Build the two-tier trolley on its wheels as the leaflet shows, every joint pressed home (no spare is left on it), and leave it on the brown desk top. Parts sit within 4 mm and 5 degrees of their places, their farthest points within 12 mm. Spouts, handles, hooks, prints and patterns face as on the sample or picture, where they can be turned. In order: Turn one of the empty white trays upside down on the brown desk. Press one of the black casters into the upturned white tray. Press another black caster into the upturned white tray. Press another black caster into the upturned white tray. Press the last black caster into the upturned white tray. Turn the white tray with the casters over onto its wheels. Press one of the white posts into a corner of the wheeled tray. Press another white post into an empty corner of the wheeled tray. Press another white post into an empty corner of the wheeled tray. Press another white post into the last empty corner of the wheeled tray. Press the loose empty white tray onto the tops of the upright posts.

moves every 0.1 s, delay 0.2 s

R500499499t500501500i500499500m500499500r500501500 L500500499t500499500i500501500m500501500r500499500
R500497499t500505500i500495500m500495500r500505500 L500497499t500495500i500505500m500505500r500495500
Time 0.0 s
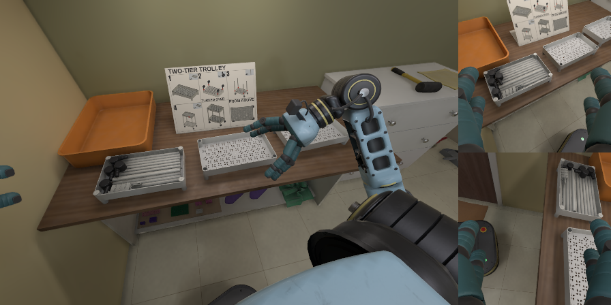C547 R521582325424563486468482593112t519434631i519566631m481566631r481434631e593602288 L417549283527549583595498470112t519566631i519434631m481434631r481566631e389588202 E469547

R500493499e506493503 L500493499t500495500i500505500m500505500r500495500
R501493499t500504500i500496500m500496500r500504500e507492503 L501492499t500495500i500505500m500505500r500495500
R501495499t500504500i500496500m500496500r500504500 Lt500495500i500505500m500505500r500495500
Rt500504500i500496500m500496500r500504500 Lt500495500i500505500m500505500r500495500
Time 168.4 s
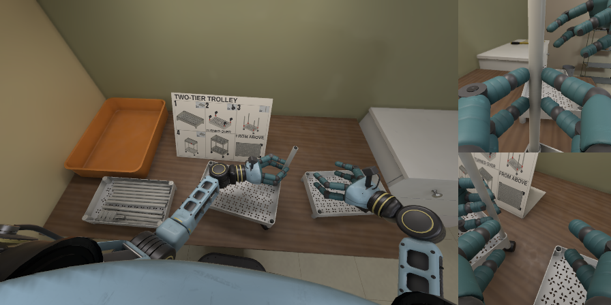C556 R578628312460550577589500546070t519457631i519543631m481543631r481457631e573613200 L548639325599497512512500401011t519514629i519487630m481487630r481514630e456618255 E508556

Li500495500m500495500
Lt500502501i500495501m500495501r500503501
Lt500503502i500495501m500495501r500503501
L498499499
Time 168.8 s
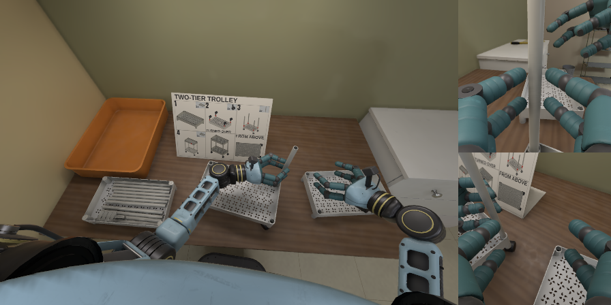C556 R578628312460550577589500546070t519457631i519543631m481543631r481457631e573613200 L548639325599497512512500401019t519518629i519483630m481483630r481519630e456618255 E508556

hold
Lt500501500r500501500
Lm500499500r500501500
Li500499500
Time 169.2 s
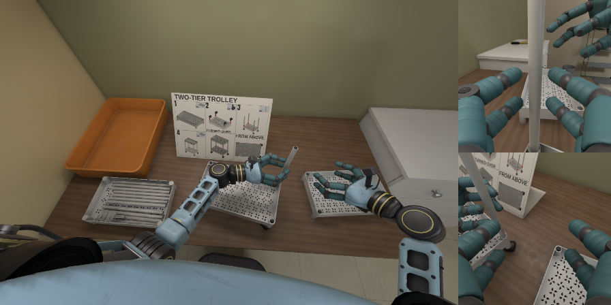C556 R578628312460550577589500546070t519457631i519543631m481543631r481457631e573613200 L547639325599497512512500401026t519521631i519479630m481479631r481521631e456618255 E508556

L499500499
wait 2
L487500498
L475500496
L461501492502500501500e472506487
L454501488505501503500
L451500482510502506500
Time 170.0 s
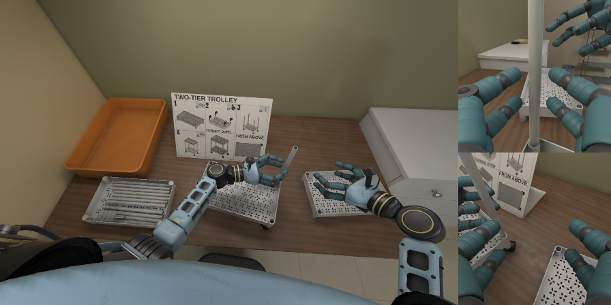C556 R578628312460550577589500546070t519457631i519543631m481543631r481457631e573613200 L544639324599497512512500401027t519522631i519478631m481478631r481522631e454618254 E508556

L451499476514504509500t500496500i500504500m500504500r500496500
L451498472517505511500
L450498471518505513500t499500500i500501500m500501500r500499500
L449498470518505514500t500494498i500509497m500510497r500490497
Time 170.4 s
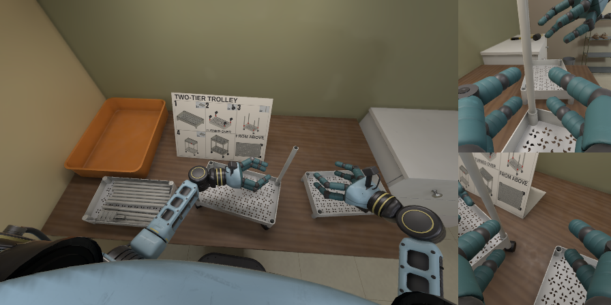C556 R578628312460550577589500546070t519457631i519543631m481543631r481457631e573613200 L529639319599503510510509401026t519521631i519479631m481479631r481521631e441620247 E508556

L449499471517505515500t499500500i500499500m500501500r500499500
L448500472516504516500t500494499i500508498m500509498r500492498
L447501473514503518500t500502501i500497501m500498501r500503501
L447501476511502520500t500497499i500505499m500505498r500494498
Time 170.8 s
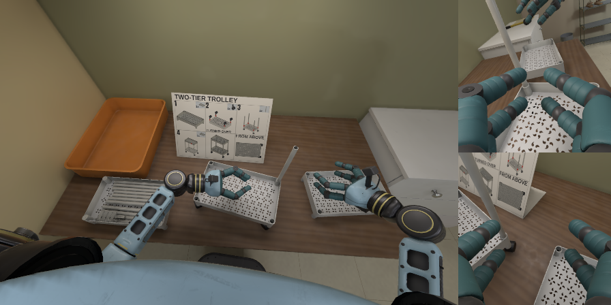C556 R578628313460550577589500546070t519457631i519543631m481543631r481457631e573613200 L512639310598517507502530405016t519516630i519485629m481485630r481515630e426617237 E508556

L447502478509501521500t500502501i500497502m500495502r500504502
L449504481506499522500
L451505484504498523500
L453505487502496523500m500498500e472471481
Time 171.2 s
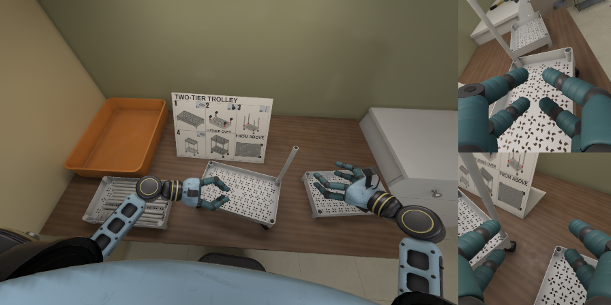C556 R578627313460550577589500546070t519457631i519543631m481543631r481457631e573613200 L497640302593535508493541409013t518515630i519486629m481487629r481513629e411610229 E508556

L454506489501496523500i500499500r500501500e476473483
L455507491500495523500
L456507492498495523500
L458507495496494523500
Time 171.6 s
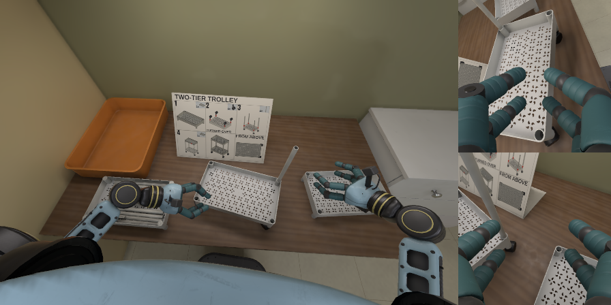C556 R578628313460550577589500546070t519457631i519543631m481543631r481457631e573613200 L479642297579560513484542411018t518517631i519483631m481483631r481517631e400600222 E508556

L460508497495493523500
L462509500493492522500
L464510502492492521500
L467509505490491520500
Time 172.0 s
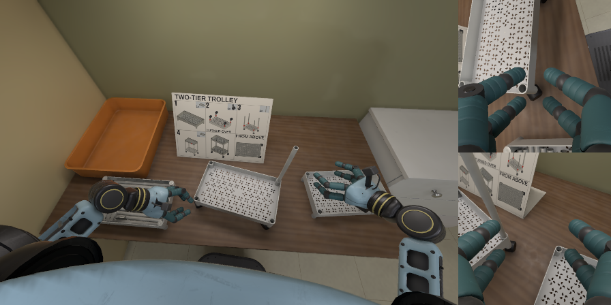C556 R578627313460550577589500546070t519457631i519543631m481543631r481457631e573613200 L464645294560578515479534408018t518517631i519483631m481483631r481517631e395593219 E508556

L468509507489491520500
L470509508489490519500
L471511508489490519500
L473518508490491518500
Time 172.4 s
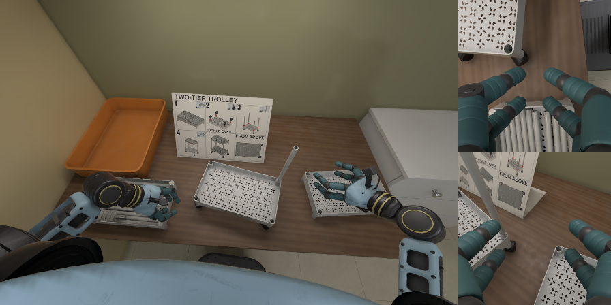C556 R578627313460550577589500546070t519457631i519543631m481543631r481457631e573613200 L452648295540591511482519403018t518517631i519483631m481483631r481517631e392592224 E508556

L476526507491492516500
L484531504493494511500
L491530502
L497521500
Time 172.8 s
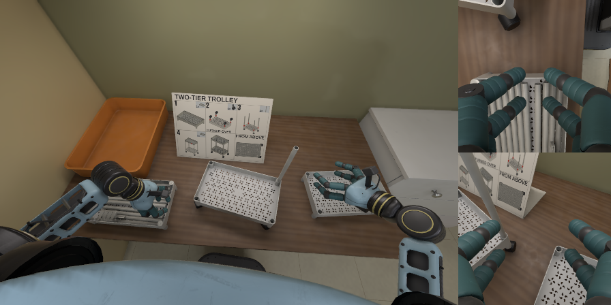C556 R578627313460550577589500546070t519457631i519543631m481543631r481457631e573613200 L443654298519598502490504401018t518517631i519483631m481483631r481517631e391594233 E508556

L499511499500500501500
hold
hold
hold
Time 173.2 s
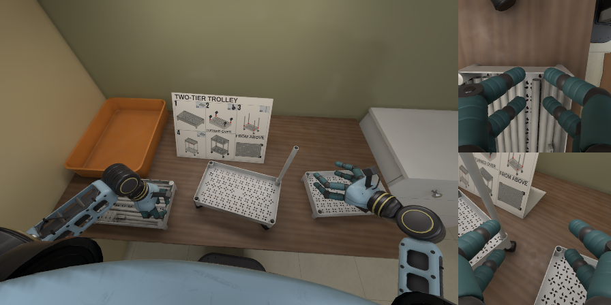C556 R578627313460550577589500546070t519457631i519543631m481543631r481457631e573613200 L440662298514599499493500400018t518517631i519483631m481483631r481517631e392596235 E508556

hold
hold
L501499500
hold
hold
L501500500
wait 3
L504510499
L508520498
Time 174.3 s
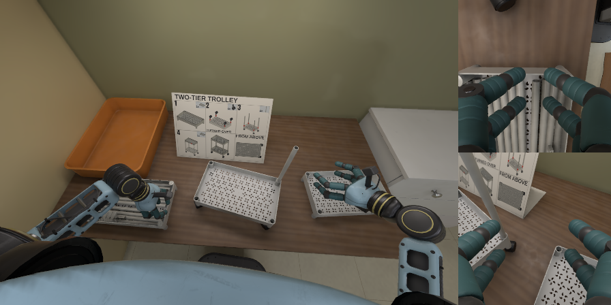C556 R578627313460550577589500546070t519457631i519543631m481543631r481457631e573613200 L441662298514599499493500400018t518517631i519483631m481483631r481517631e393596235 E508556

L510527498
L509526498
L506523498
L503520498
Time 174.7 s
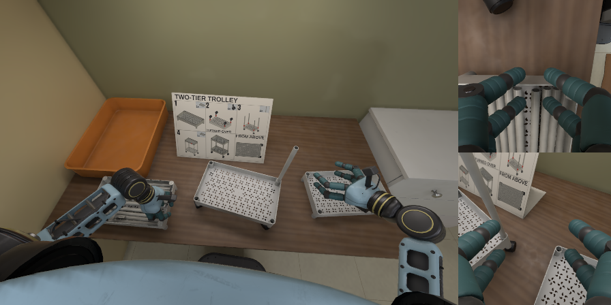C556 R578627313460550577589500546070t519457631i519543631m481543631r481457631e573613200 L443669298514599499493500400018t518517631i519483631m481483631r481517631e395599235 E508556

L499515499
L495511500
L493508500
L492506500
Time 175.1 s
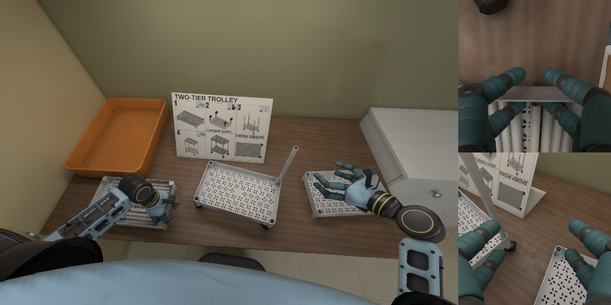C556 R578627313460550577589500546070t519457631i519543631m481543631r481457631e573613200 L444675298514599499493500400018t518517631i519483631m481483631r481517631e397601235 E508556

L491504500r500501500
L490502500
L492501500
L496501500
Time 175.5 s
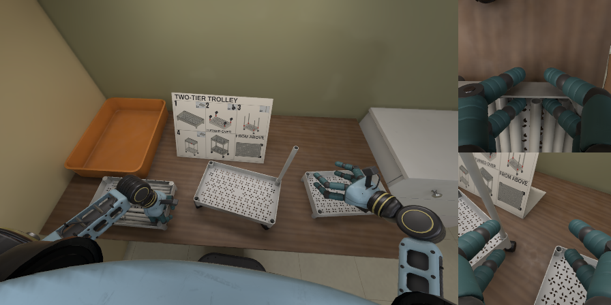C556 R578627313460550577589500546070t519457631i519543631m481543631r481457631e573613200 L441677298514599499493500400018t518517631i519483631m481483631r481517631e397601235 E508556

hold
hold
Lt500495500i500505500m500504500r500496500
hold
Lt500495500i500505500m500504500r500495500
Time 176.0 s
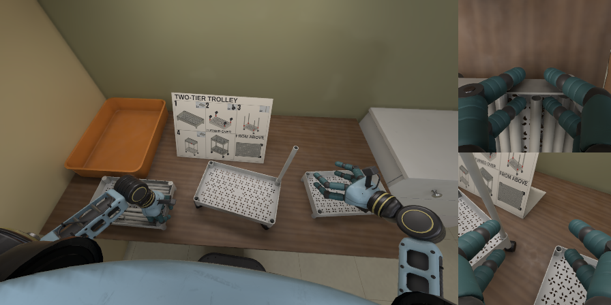C556 R578628313460550577589500546070t519457631i519543631m481543631r481457631e573613200 L439677298514599499493500400018t518517631i519483631m481483631r481517631e396600235 E508556

Lt500495500i500505500m500504500r500495500
Lt500495500i500505500m500504500
Lt500495500i500505500m500499500r500501500
Lt500495500i500505500m500499500r500501500
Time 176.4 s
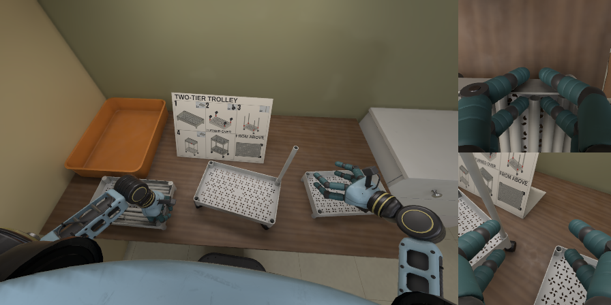C556 R578628313460550577589500546070t519457631i519543631m481543631r481457631e573613200 L439677298514599499493500400008t518512631i519487631m481486631r481514631e396600235 E508556

Lt500498500m500501500r500499500
Lt500498498i500505497m500507498r500493498
Lt500497498i500506497m500508498r500492498
Lt500496498i500506497m500509497r500491497
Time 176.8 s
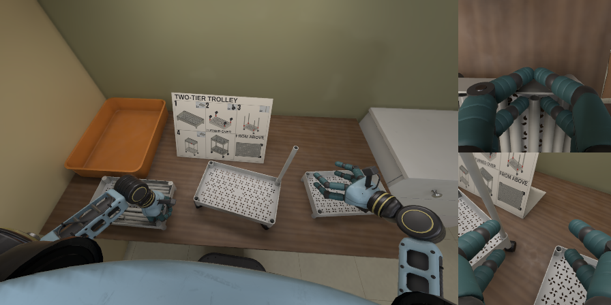C556 R578628313460550577589500546070t519457631i519543631m481543631r481457631e573613200 L439677298514599499493500400000t518506631i519492632m481486631r481514631e396600235 E508556

hold
L500499499
L500496499500500498500
L499493499500500496500t500497499i500505498m500507498r500493498
L499490500500500495500i500504498m500506498r500494498
L498486500499500494500
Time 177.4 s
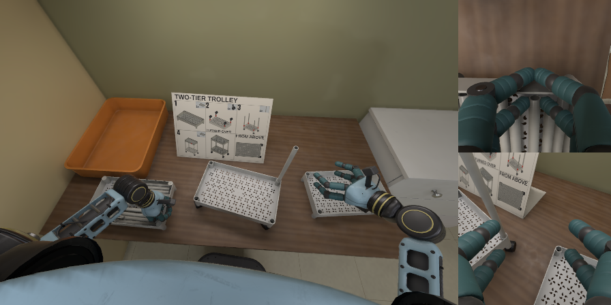C556 R578627313460550577589500546070t519457631i519543631m481543631r481457631e573613200 L439677298515599499493500400000t518506630i519493631m481488631r481513631e396600235 E508556

L497481500499500492500
L496478500499500490500t500498499
L496479500499500490500r500493498
L503484499499500492500t500497499i500505498m500507498
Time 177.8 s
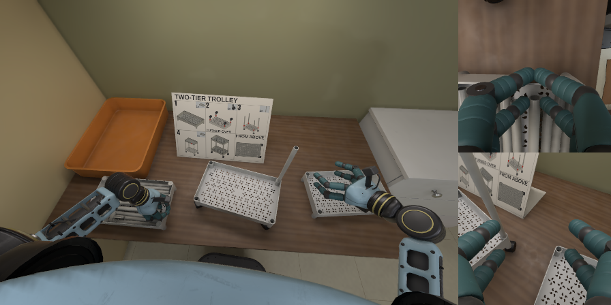C556 R578627313460550577589500546070t519457631i519543631m481543631r481457631e573613200 L439672298522597499493500400000t518506631i519493631m481487631r481513631e394597234 E508556

L516491498i500506498m500508497r500492497
L526497498t500498499i500504499m500506498r500494498
L531501497500500501500
L525502498i500504498
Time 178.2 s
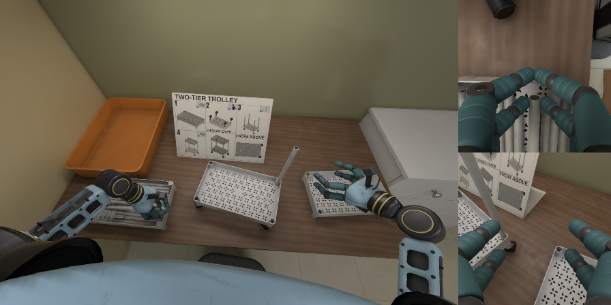C556 R578627313460550577589499546070t519457631i519543631m481543631r481457631e574613200 L440667298530595498493500400000t518506631i519493631m481487631r481513631e392595233 E508556

L516501498
Lt500497499
hold
hold
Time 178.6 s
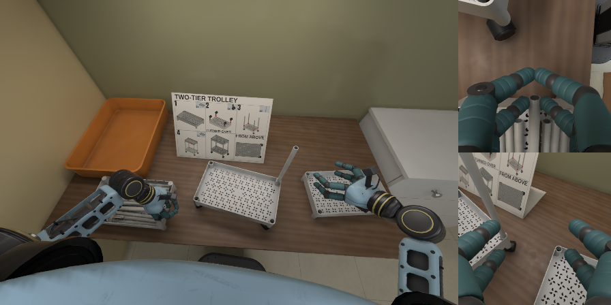C556 R578628313460550577589500546070t519457631i519543631m481543631r481457631e573613200 L448667298529596498493500400000t518506631i519493631m481487631r481513631e395599234 E508556

hold
L500500500t500498499
Lt500500499i500502499m500505498r500495498
Lt500506500i500496500m500500499r500500499
Lt500512501i500489501m500495500r500505500
Lt500513501i500487501m500493500r500506500
Lt500508500m500493500r500506500
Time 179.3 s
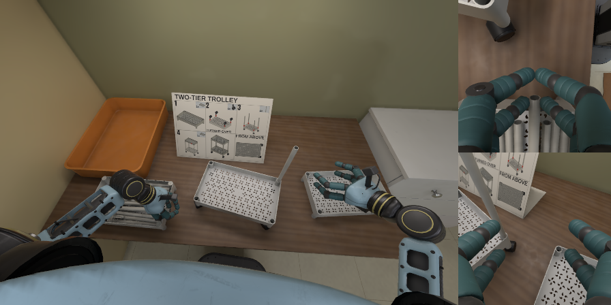C556 R578627313460550577589500546070t519457631i519543631m481543631r481457631e573613200 L449667298529596498493500400002t518509630i519491631m481486631r481514631e395599234 E508556

Li500495500m500496500r500503500
Lt500501500
hold
hold
hold
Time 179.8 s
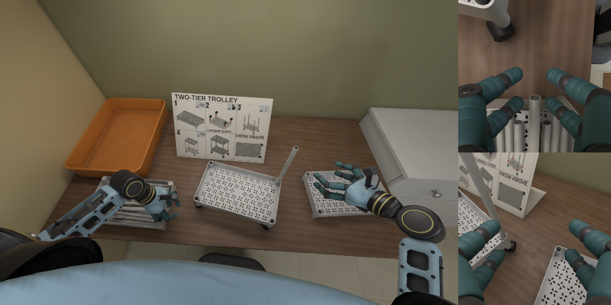C556 R578627313460550577589500546070t519457631i519543631m481543631r481457631e573613200 L449667298529596498493500400024t518520631i519480631m481480631r481520631e395599234 E508556

L495500500501500502500
L485501500501500505500
L471504501501500508500
L457508502500500509500
L448511504500500508500
L443512504500500507500e489485496
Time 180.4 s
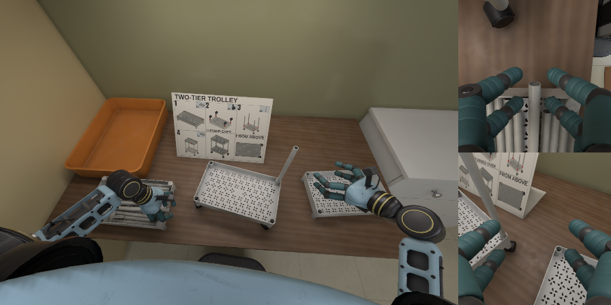C556 R578628313460550577589500546070t519457631i519543631m481543631r481457631e573613200 L445668298525597498493500400024t518520631i519480631m481480631r481520631e394597234 E508556

L447511504501500505500
L457509503501500504500
L471506501
L484503501
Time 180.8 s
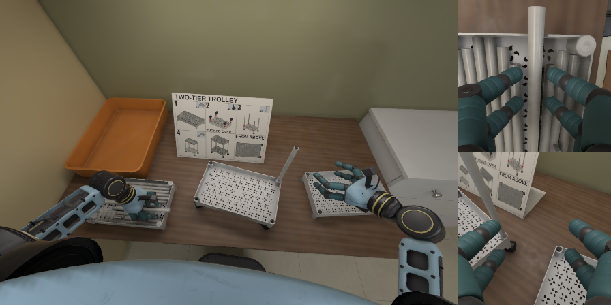C556 R578628313460550577589500546070t519457631i519543631m481543631r481457631e574613200 L425673299517598499493500400024t518520631i519480631m481480631r481520631e390593233 E508556

L494501500500500502500
hold
L501500499
hold
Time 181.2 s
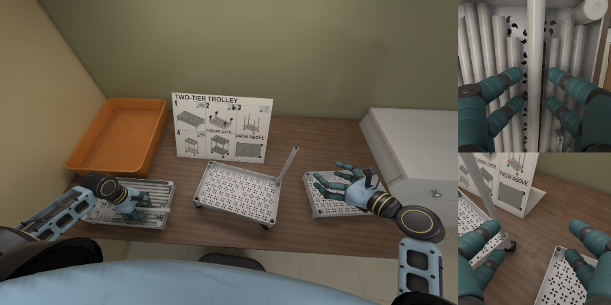C556 R578628313460550577589500546070t519457631i519543631m481543631r481457631e574613200 L419674300515599499493500400024t518520631i519480631m481480631r481520631e389591233 E508556

Lt500495500i500506500m500506500r500495500
hold
Lt500495500i500506500m500506500r500495500
Lt500495500i500506500m500506500r500495500
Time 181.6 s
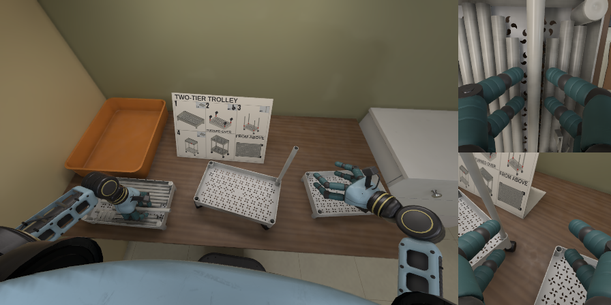C556 R578628313460550577589500546070t519457631i519543631m481543631r481457631e573613200 L419674300514599499493500400022t518519631i519481631m481481631r481519631e389591233 E508556

Lt500495500i500506500m500506500r500495500
Lt500499500i500502500m500502500r500499500
Lt500495498i500509496m500509496r500492497
Lt500490495i500516492m500516492r500485493
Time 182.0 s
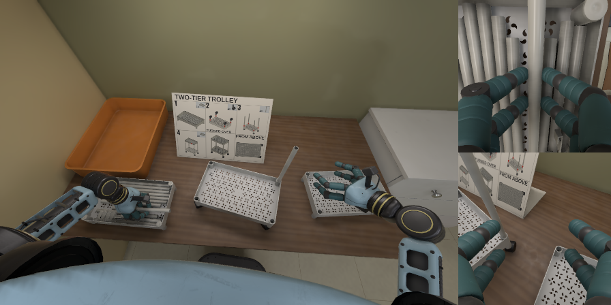C556 R578628313460550577589500546070t519457631i519543631m481543631r481457631e573613200 L419674300514599499493500400011t518514632i519487632m481486632r481514632e389591233 E508556

Lt500487493i500520489m500520489r500480490
Lt500487494i500519490m500519490
Lm500519491
Lt500488495
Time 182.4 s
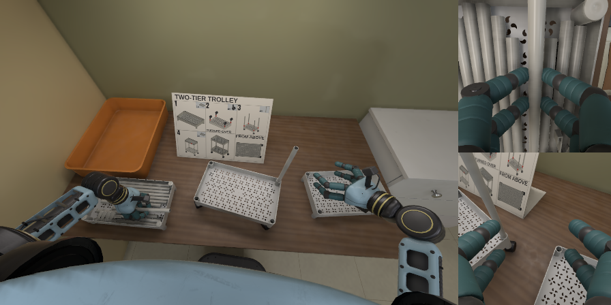C556 R578628313460550577589500546070t519457631i519543631m481543631r481457631e573613200 L419674300514599499493500400008t518513630i519488631m481488631r481513631e389591233 E508556

Li500519491
hold
L500497500
L500492500
L500484499
L500477499
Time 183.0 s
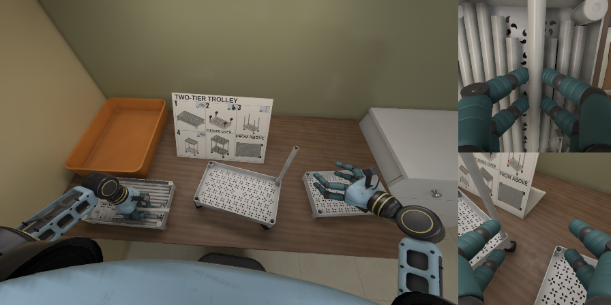C556 R578628313460550577589500546070t519457631i519543631m481543631r481457631e573613200 L419674300514599499493500400008t518513630i519488631m481488631r481512631e389591233 E508556

L501472499
L501471499
L501477499
L500486500
